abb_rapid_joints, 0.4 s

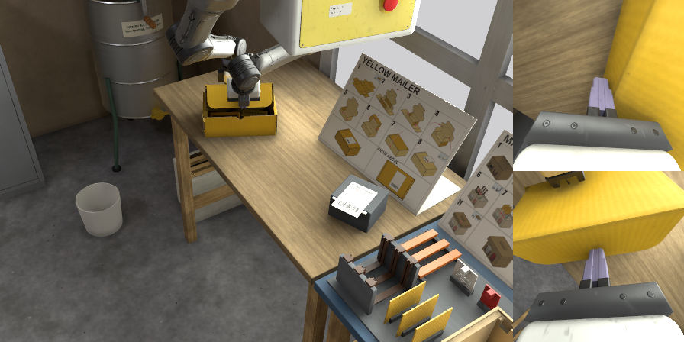R joints 40 -3 -104 84 14 -92 118, 332 103 142, 47 -15 -87, -30 -95 0, 0. L joints 41 9 -75 51 48 -65 -62, 504 79 58, -1 0 -100, -95 30 1, 0. Torso joints 611. Base. Camera -988 567 1059, 71 -27 -65, -35 -93 1
T_ROB_R: MoveAbsJ [40.3,-2.9,-103.6,83.7,14.4,-92.1,117.8], vmax, fine, tool0;
T_ROB_R: g_MoveTo 0.0;
T_ROB_L: MoveAbsJ [40.8,9.3,-75.4,51.2,47.8,-64.9,-62.2], vmax, fine, tool0;
T_ROB_L: g_MoveTo 0.0;
Set_torso [611.4];
Set_base [0.0,0.0,0.0];

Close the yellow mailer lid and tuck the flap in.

T_ROB_R: MoveAbsJ [38.8,-1.6,-100.2,80.3,20.1,-85.3,113.3], vmax, fine, tool0;
T_ROB_R: g_MoveTo 0.1;
T_ROB_L: MoveAbsJ [40.0,8.1,-75.6,48.1,47.2,-62.3,-63.1], vmax, fine, tool0;
T_ROB_L: g_MoveTo 0.1;
Set_base [0.1,0.1,0.0];
